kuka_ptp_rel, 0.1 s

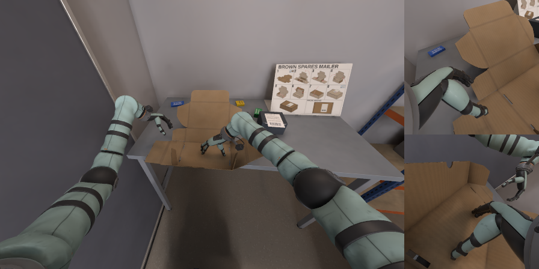R joints 83 9 -47 40 112 -82 -37, 587 90 13, 0 3 -100, -8 100 3, 81, tips 13 -11 103, 18 90 104, 4 90 105. L joints 54 38 10 67 89 -110 50, 636 329 81, -17 -52 -84, -98 -2 21, 59, tips 13 -4 104, 18 -75 105, 4 -75 105. Torso joints 190. Base. Head 14 31. Camera 181 23 497, 72 21 -66, 24 -97 -5

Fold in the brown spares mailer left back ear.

R: PTP_REL {A1 -0.03, A2 0.05, A3 -0.03, A4 0.15, A5 -0.03, A6 0.01, A7 0.09}
L: PTP_REL {A1 0.05, A2 -1.09, A3 -0.45, A4 -1.81, A5 -1.87, A6 2.62, A7 -2.17}
L: GRIP(59.2)
